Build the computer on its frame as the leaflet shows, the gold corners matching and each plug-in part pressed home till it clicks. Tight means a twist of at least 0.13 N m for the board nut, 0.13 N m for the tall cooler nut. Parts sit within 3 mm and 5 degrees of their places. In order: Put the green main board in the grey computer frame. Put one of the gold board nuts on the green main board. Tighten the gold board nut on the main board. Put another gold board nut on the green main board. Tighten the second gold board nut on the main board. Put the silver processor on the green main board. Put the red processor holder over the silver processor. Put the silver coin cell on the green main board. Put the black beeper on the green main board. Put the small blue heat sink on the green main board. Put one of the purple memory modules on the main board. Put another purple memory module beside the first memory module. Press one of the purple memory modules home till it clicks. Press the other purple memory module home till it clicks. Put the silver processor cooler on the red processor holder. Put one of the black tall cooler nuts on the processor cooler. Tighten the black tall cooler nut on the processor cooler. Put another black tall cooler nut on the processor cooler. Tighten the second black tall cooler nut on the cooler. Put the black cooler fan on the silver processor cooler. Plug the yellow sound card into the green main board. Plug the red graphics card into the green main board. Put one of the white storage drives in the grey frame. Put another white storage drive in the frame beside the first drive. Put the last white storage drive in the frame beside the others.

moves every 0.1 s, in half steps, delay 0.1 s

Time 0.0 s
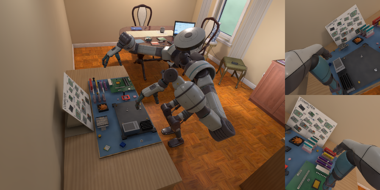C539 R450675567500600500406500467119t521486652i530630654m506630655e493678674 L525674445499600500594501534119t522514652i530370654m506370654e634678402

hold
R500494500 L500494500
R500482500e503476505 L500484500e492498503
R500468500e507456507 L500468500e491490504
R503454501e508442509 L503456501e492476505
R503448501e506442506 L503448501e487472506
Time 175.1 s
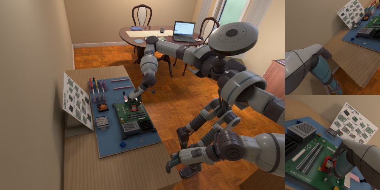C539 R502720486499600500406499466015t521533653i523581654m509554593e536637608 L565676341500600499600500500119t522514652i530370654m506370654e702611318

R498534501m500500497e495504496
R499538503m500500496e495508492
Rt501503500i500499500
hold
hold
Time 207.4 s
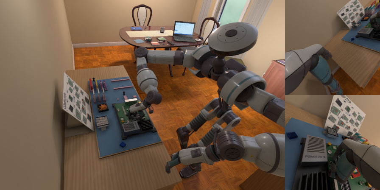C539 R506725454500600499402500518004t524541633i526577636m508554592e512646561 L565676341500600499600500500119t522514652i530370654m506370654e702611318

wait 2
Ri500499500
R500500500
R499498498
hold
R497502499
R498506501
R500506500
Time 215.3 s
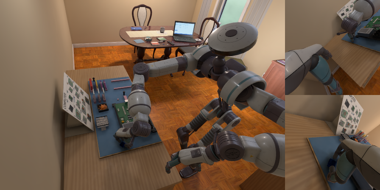C539 R488731404500600500417500556018t524531633i525585635m509554592e512651501 L565677341500600499600500500119t522514652i530370654m506370654e702611318

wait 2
Rt500504500i500497500
Rt500505500i500495500
hold
Ri500495500
Ri500495500
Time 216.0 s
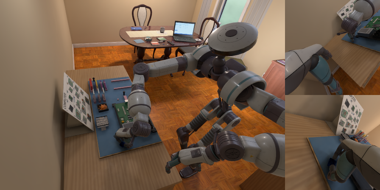C539 R488731404500600500417500556012t524535633i526580635m509554592e512651501 L565677341500600499600500500119t522514652i530370654m506370654e702611318

Rt500497500i500499500
Rt501500499i501498499m500500499
Rt501504498i501496498m500500496
Rt501508497i501493497
Rm500500496
Ri501492497m500500496
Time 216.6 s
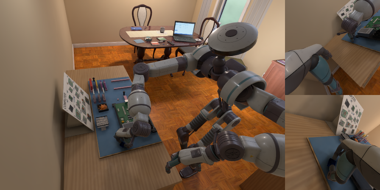C539 R488731404500600500417500556012t524534633i526579635m509554589e512651501 L565677341500600499600500500119t522514652i530370654m506370654e702611318

R500500500m500500496
Rm500500496
Rm500500496
hold
Rm500500496
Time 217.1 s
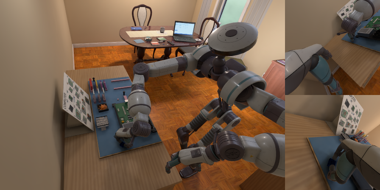C539 R488731404500600500417500556012t524534634i526579636m509554583e512651501 L565677341500600499600500500119t522514652i530370654m506370654e702611318

hold
R500496500
R500490500m500502499
R500480500
R500470500
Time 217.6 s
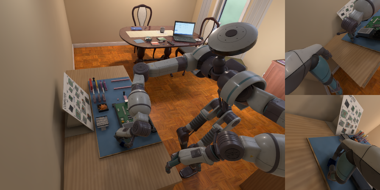C539 R488730404500600500417500556012t524534634i526579636m509555579e511650501 L565677341500600499600500500119t522514652i530370654m506370654e702611318

R500460500
R500452500e495470503
R498448508500494500500e492464517
R496448524500486500500e487462539
R491454553500474500500e482462579
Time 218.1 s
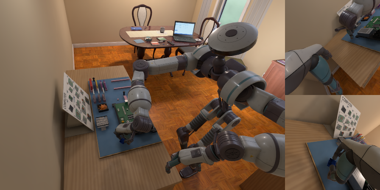C539 R488718405500600499416500554013t524534634i526579636m509556579e509642506 L565677341500600499600500500119t522514652i530370654m506370654e702611318

R487460587500458500500e480458627
R485470610500446500500e486460659
R486482619500442500500e498464673
R486496619499440498500e511474676
R485506617499440498500e526482676
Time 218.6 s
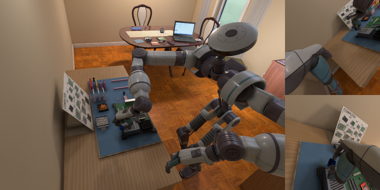C539 R485711429499600500401499515013t524534634i526579636m509556579e507633544 L565676341500600499600500499119t522514652i530370654m506370654e702611318

R487518609499444498500e536492663
R487524599499450498500e541496640
R491532578499460498500
R491536553499474498500
R494536528499486498500
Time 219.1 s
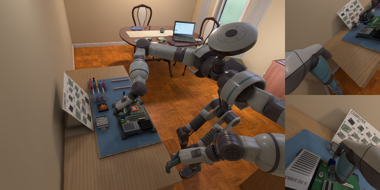C539 R482716454500600500404500471013t524534634i526579636m509556579e516633576 L565676341500600499600500500119t522514652i530370654m506370654e702611318

R497534509
R500526500
hold
R500502500
hold
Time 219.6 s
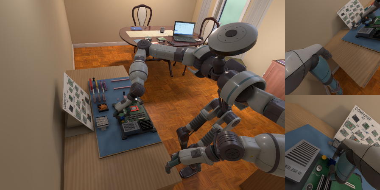C539 R481722456501600500405500468013t524534634i526579636m509556579e516636577 L565677341500600499600500500119t522514652i530370654m506370654e702611318

hold
R500502500501502502500
R499504503
R501506502500502500500
R501506502
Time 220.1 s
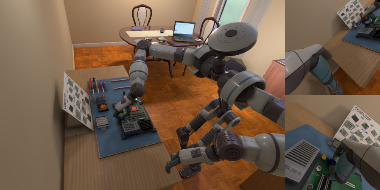C539 R481723456500600500405500469013t524534634i526579636m509556579e516636577 L565677341500600499600500500119t522514652i530370654m506370654e702611318

R500506500
R500504500
R500504500e499494498
R500504500
R500504500t499507497
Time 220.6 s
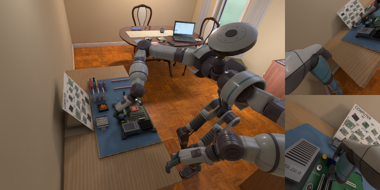C539 R481724456500600500405500469013t525535633i526579636m509556579e516636577 L565676341500600499600500500119t522514652i530370654m506370654e702611318

hold
R500502500
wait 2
Rt501514494i503485492m500499502
Rt503524489i505476486
Rt504531484i507470481
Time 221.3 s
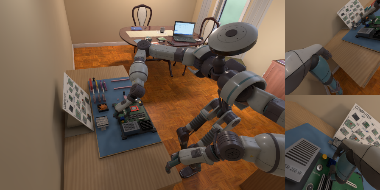C539 R481724456500600500405500469012t524535633i526579636m509556580e516636576 L565677341500600499600500500119t522514652i530370654m506370654e702611318

Rm500500499
R502506499t504532483
R502512499t504532482
R501518502
R501522502
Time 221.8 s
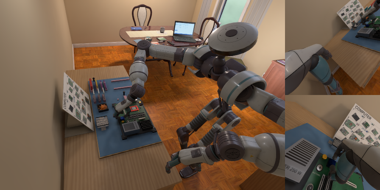C539 R481724456500600499405500469012t523535634i526579636m509555579e516637576 L565676341500600499600500500119t522514652i530370654m506370654e702611318

R501526502
R501530502
R501536502
R501538502
R501540502
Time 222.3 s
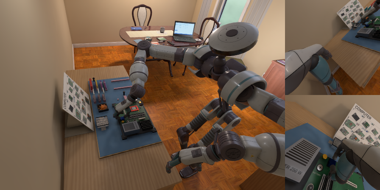C539 R481725456499600499405499469012t523535633i526579636m509555579e516637576 L565676341500600499600500500119t522514652i530370654m506370654e702611318

hold
hold
R501528502
R501516502
R501506502e500494500
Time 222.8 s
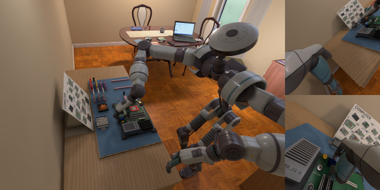C539 R481725456500600499405499469012t523535633i526579636m509555579e516637576 L565677341500600499600500500119t522514652i530370654m506370654e702611318

R501498502
R501494502
R500492500
hold
hold
hold
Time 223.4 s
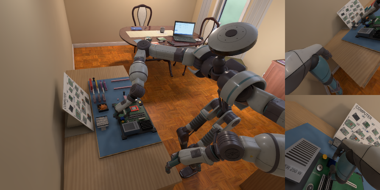C539 R481724456500600500405500469011t523535635i526579637m509555579e516636576 L564677341500600499600500500119t522514652i530370654m506370654e702611318

Rt502517492i503483491
R501494502t500500499i500499500
Rt500499500i500501500
hold
Rt500498500i500502499
Rt500497500i499503500m500499503
Rt501496499i500505499m500499507
Rt501499499i500503499m500500507
